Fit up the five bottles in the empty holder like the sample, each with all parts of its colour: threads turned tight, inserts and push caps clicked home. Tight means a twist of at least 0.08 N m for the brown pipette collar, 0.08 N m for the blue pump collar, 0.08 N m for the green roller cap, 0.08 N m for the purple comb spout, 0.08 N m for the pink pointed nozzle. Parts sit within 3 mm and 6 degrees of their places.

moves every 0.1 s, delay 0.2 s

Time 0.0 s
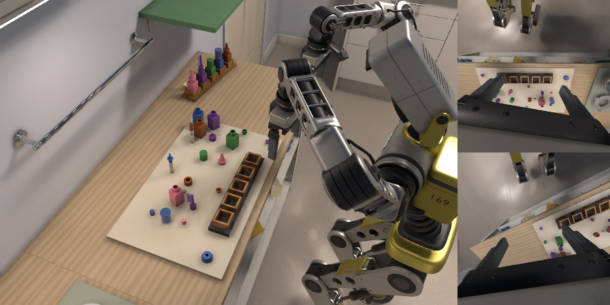C545 R565678508500600500444499417110e629636539 L537673434500600500444500417110e556631366

hold
R500497500 L500497500
R500490500e500491500 L500490500e500491500
R500482500e500482500 L500482500e500482500
R500478500e500478500 L500478500e500478500
R500477500e500478499 L500477500e501478501
R500477500e500479499 L500477500e501479501
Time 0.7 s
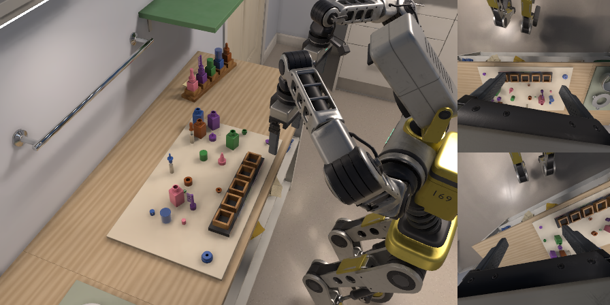C545 R565672508500600500444499417110e629632539 L537668434500600500444500417110e556627366

R500482500e500481501 L500482500e499481500
R500491500e500486502 L500491500e498486499
L500498500
hold
hold
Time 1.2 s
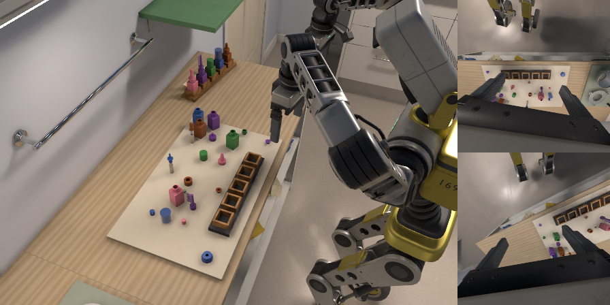C545 R565663507500600500444499417110e629621539 L537659434500600500444500417110e556616366

hold
hold
B500500502
B500500506
B500500512
B500500519
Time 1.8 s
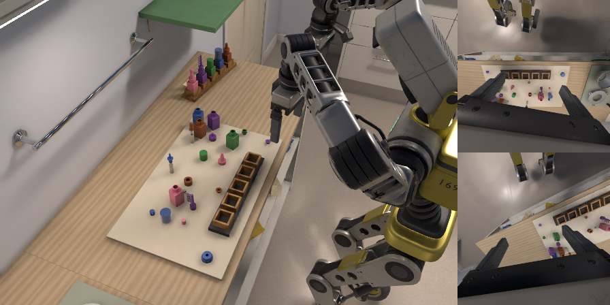C545 R565664507500600500444499417110e629621539 L537659434500600500445500417110e556616365

B500500525
L500500499 B500500531
B500500537
R499499499 B500500542
B500500547
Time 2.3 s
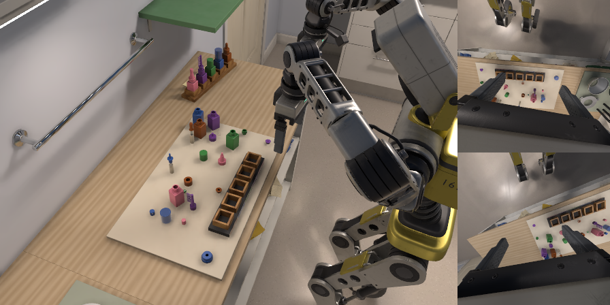C545 R559664500500600500452499412110e621621538 L537659424500600500453500412110e562616359

B500500552
B500500557
B500500561
L500500499 B500500565
B500500569
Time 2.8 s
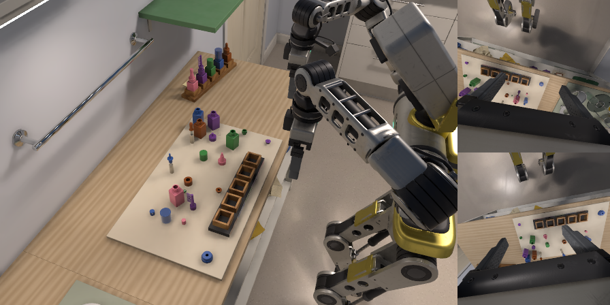C545 R548663483500600500471500404110e602621533 L542659405500600500471500404110e578616346

B500500573
B500500575
B500500577
B500500579
B500500581
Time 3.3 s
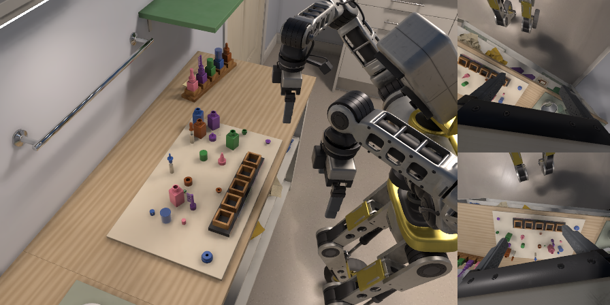C545 R538663457500600500498500400110e577621519 L555659379500600500499500400110e605616333

B500500583
B500500583
B500500583
B500500582
B500500582
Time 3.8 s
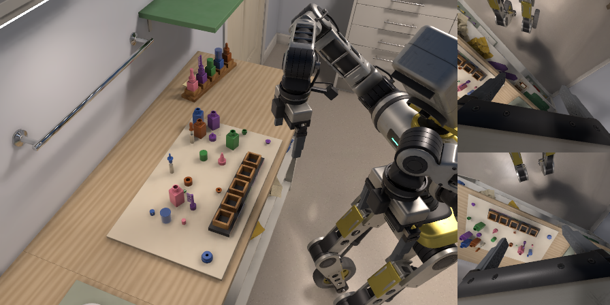C545 R537663424500600500530500405110e555621497 L577659356500600500530500405110e639616328

B500500580
B500500579
B500500577
B500500574
B500500570
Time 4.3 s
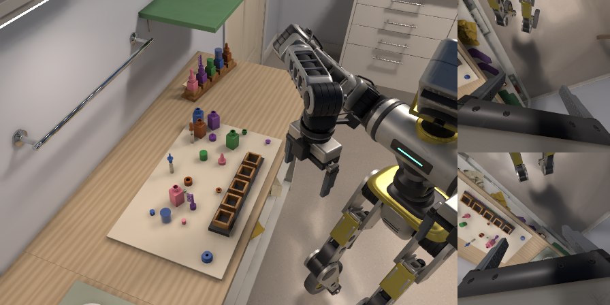C545 R546663394500600500558500418110e540621468 L605659341500600500558500419110e673616334

B500500567
B500500564
B500500560
B500500555
B500500549
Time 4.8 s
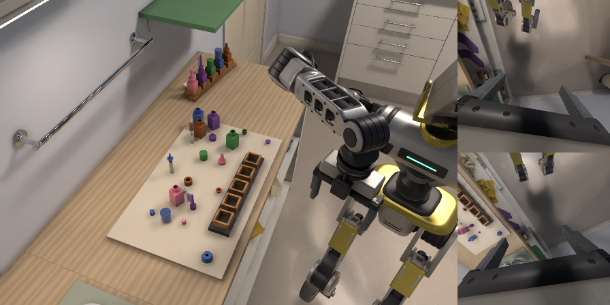C545 R560663372500600500577500436110e535621441 L631659336500600500577500437110e699616347

B500500544
B500500540
L499500500 B500500534
B500500528
B500500522
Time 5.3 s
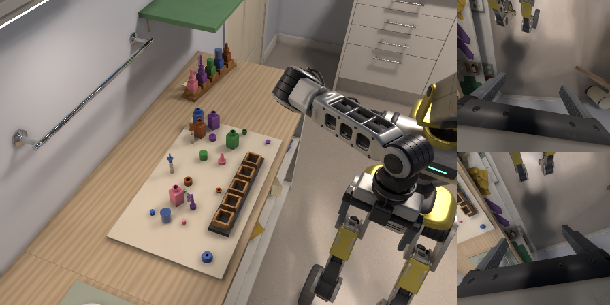C545 R573663359500600500587500451110e537621422 L649659337500600500587500451110e715616361

B500500516
R499500501 L499500500 B500500510
hold
B502500494
B506500483
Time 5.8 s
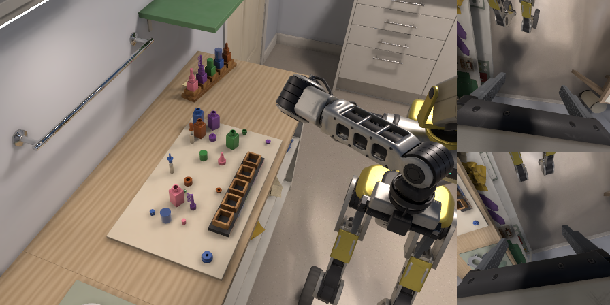C545 R578663355500600500590500457110e538621414 L655659338500600500590500457110e720616367

B511500472
B515499461
R499501500 B518499451
L499500500 B521499443
L499500500 B523499436
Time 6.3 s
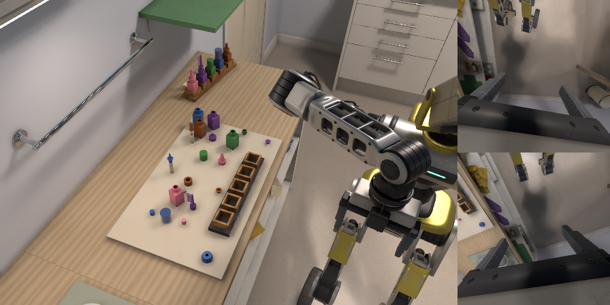C545 R568663357500600500585500448110e534621418 L642659332500600500586500448110e712616356

R499500500 B525498430
B527498426
B528498424
B527498424
B527498426
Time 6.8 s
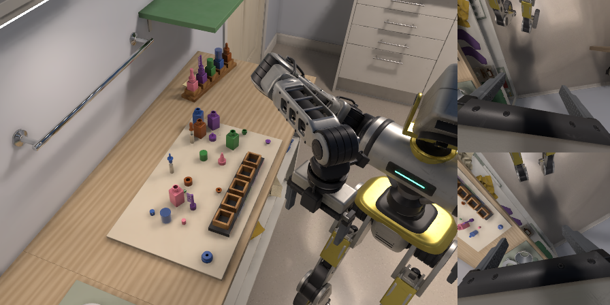C545 R541663367500600500569499427110e526621434 L607659323500600500569500428110e682616329

B526499430
B524499435
B521499442
B518499450
R501500500 B514499460
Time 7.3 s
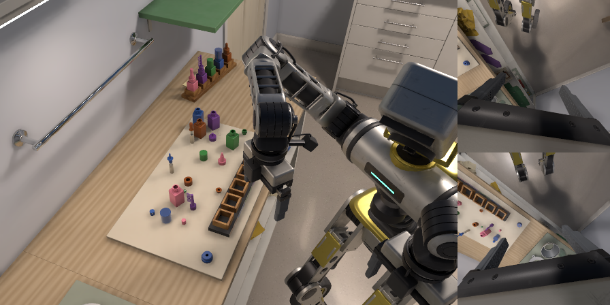C545 R518663383500600499547499412110e521621453 L569659323500600500547500412110e642616309

B510499470
B507500482
B503500493
R500500498 L501500499
hold
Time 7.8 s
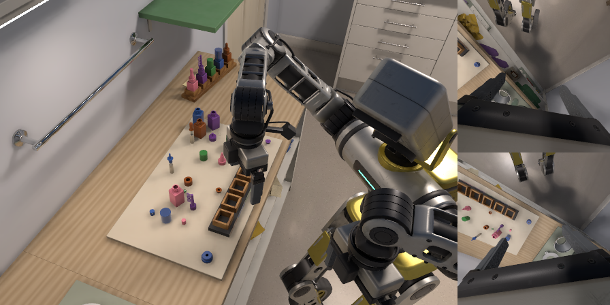C545 R510664392500600499536499407110e521621463 L553659327500600500536500407110e621616303

hold
hold
R498499509500505500460
R495499520500512500460
R492507533500519500460
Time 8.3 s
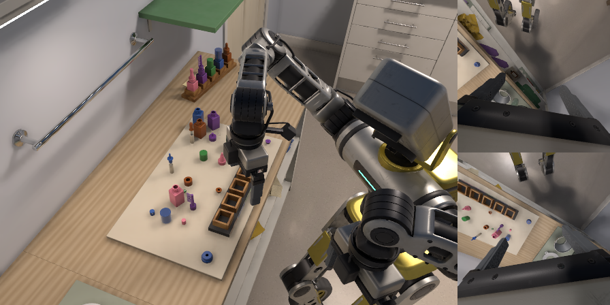C545 R510664392500600500535500406110e521621462 L553659326500600500536500407110e621616303

R489516542500523500478
R487522547500525500500e506510544
R487524549501526500500
R488524549501526500500
R488524549500525500500
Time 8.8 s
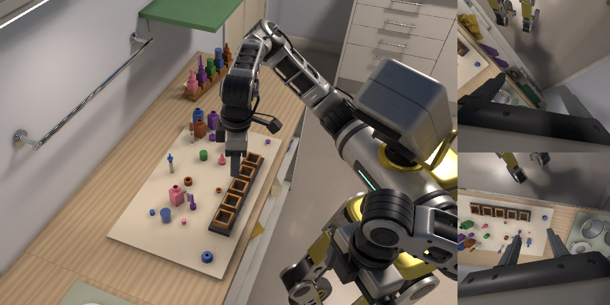C545 R504671413500600499495499400052e522625480 L553659327500600500536500407110e621616303

R488524549500525500500e513521539
R488524549501525500500
R487523549501525500500
R487524549500526500500
R488524548500526500500
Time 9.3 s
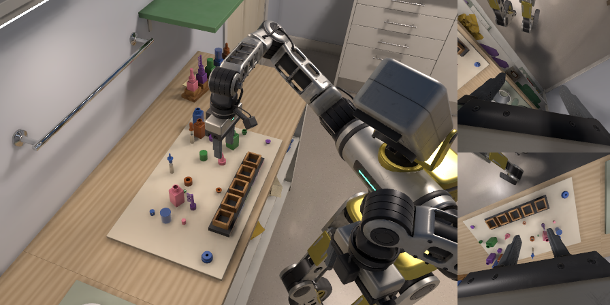C545 R497684441500600500448500415052e528636503 L553659327500600500536500407110e621616303

R488524548501525500500
R487524549501525500500
R487524549501525500500
R487524549501525500500
R487524549501526500500
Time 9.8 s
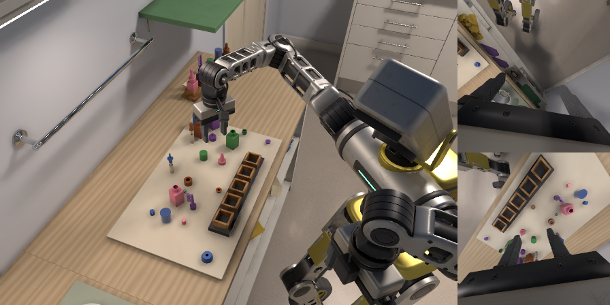C545 R490698468500600499413500450052e537655519 L553659326500600500536500407110e621616303

R487524549500526500500
R487524549500525500500
R487524549501525501500
R487524549501525501500
R486523549501525500500
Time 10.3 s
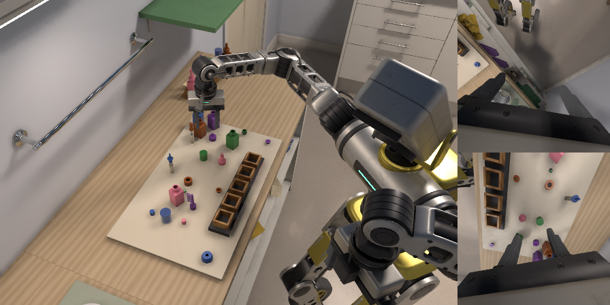C545 R482712495501600499400501497052e546669525 L553659327500600500536500407110e621616303

R486523548501526500500
R487524546501526501500
R488523542501524501500
R490520532500516501500
R492516519500508501500
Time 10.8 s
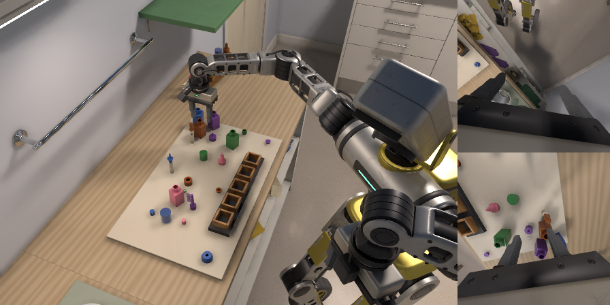C545 R476726522501600500411501545052e548671526 L553659327500600500536500407110e621616303

R496509509
R498502502
hold
hold
hold
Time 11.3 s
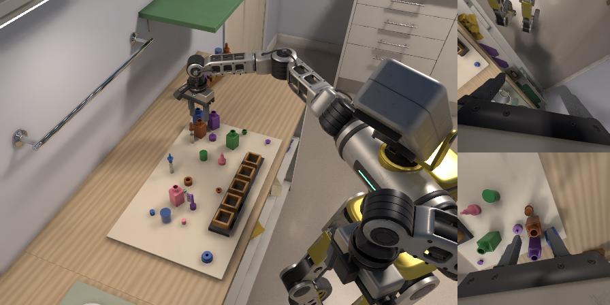C545 R473731529500600500417501555052e545670525 L553659327500600500536500407110e621616303

R500500500
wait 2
R500508500
R500516501
R500520501
R500521500
R500519500
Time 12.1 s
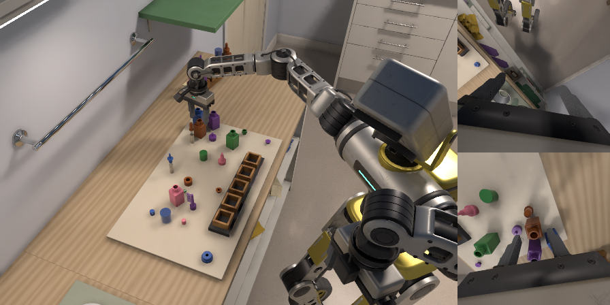C545 R473735530500600500417500555052e544670525 L553659327500600500536500407110e621616303

R500515500
R500508500
hold
R500500500
R500500500500500500472
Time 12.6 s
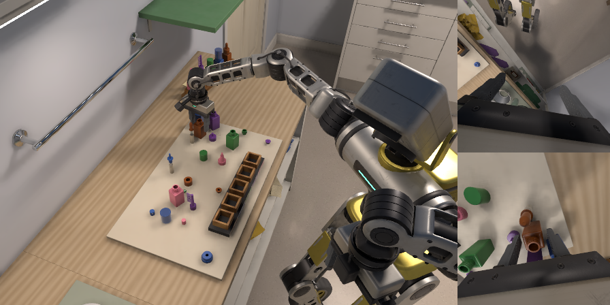C545 R473744530500600500417500555052e542669524 L553659327500600500536500407110e621616303

hold
hold
hold
hold
hold
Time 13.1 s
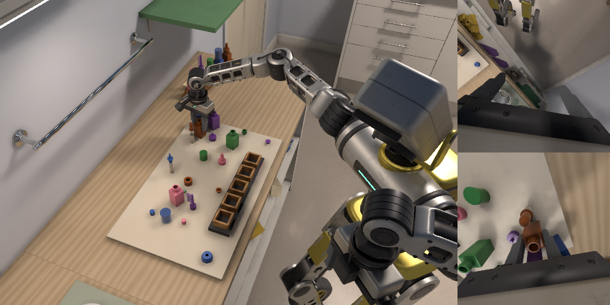C545 R473744530500600500417500555035e542669524 L553659327500600500536500407110e621616303

R500490500
R500479500
R500473499
R500471500
R500470500
R501469499
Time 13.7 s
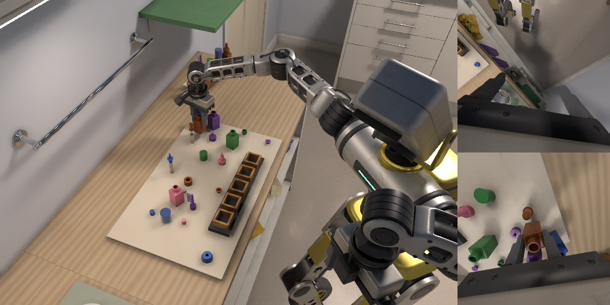C545 R473736530500600500417500555035e544670525 L553659327500600500536500407110e621616303

R502464494
R503460487501499500500
R506466471501497500500
R510478456500497500500
R512493448499497499500
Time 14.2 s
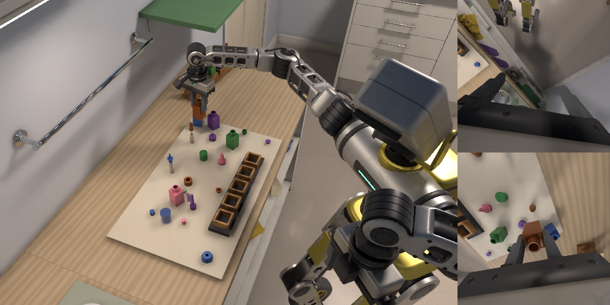C545 R474717527500600500416499555035e546669526 L553659327500600500536500407110e621616303

R512505445499497499500
R512511444500497500500
R513513444499497500500
R513513443499497499500
R513513443499496499500
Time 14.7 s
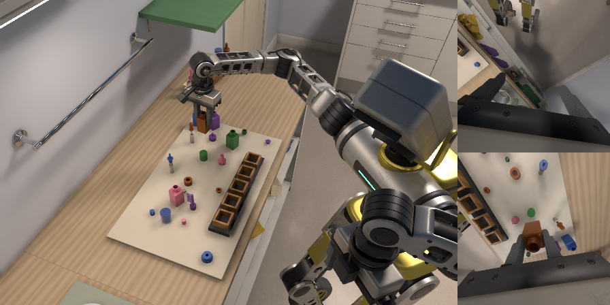C545 R480713499499600501413499550035e547670526 L553659327500600500536500407110e621616303

R513514444499496500500
R513514444499497500500
R513513444499497499500
R513513444499497499500e471485478
R513513444499497500500e468484471
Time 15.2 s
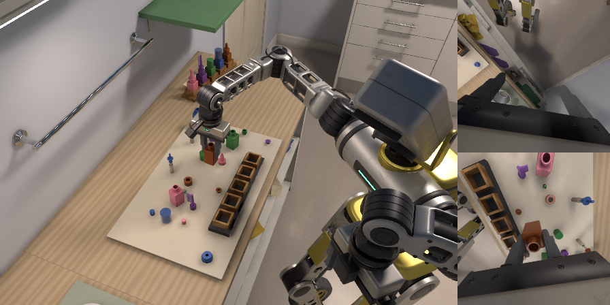C545 R488720469499600501410499544035e537665521 L553659327500600500536500407110e621616303

R512513445499497500500
R512514447499497500500
R511514450499497500500
R509515463
R505514477499499500500
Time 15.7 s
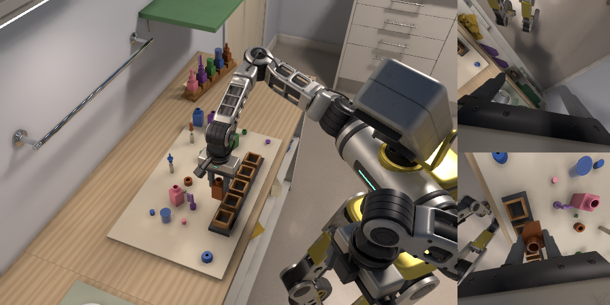C545 R495727438500600501408500538035e520658504 L553659327500600500536500407110e621616303

R502509489499499500500
hold
hold
hold
hold
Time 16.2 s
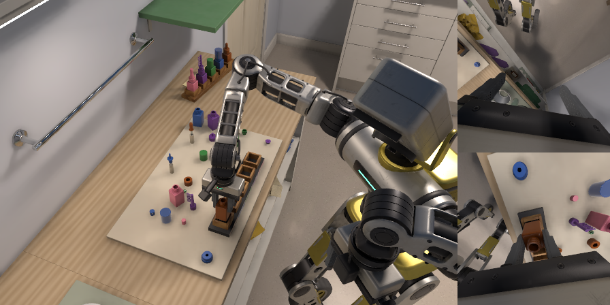C545 R497733427500600500407500536035e513658494 L553659327500600500536500407110e621616303

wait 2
R500501500
R500503500
R500504500
R500505500e499498497
R500505500
R500505500
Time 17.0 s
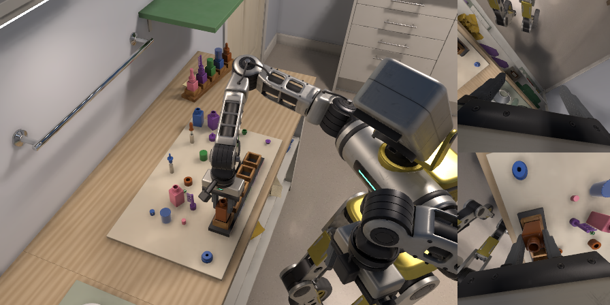C545 R497734427500600500407500536035e513659494 L553659327500600500536500407110e621616303

R500505501
R499507500
R499506500
R499505500
R499505500
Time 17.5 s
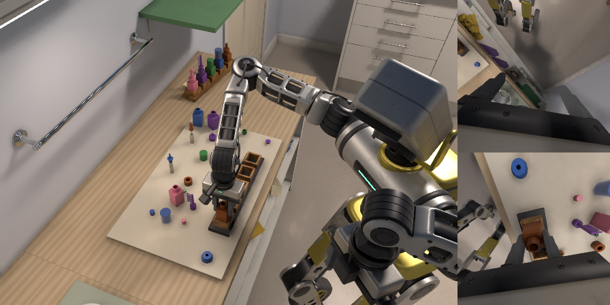C545 R498737427500600500407500536035e513659494 L553659327500600500536500407110e621616303

R499505500
R499505500
R499505500
R499504500
hold
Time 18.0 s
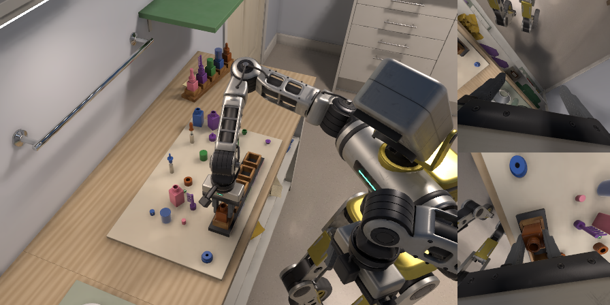C545 R498739427500600500407500536035e512660493 L553659327500600500536500407110e621616303

hold
R500500500500500500500
hold
hold
hold
R500500500500500500514
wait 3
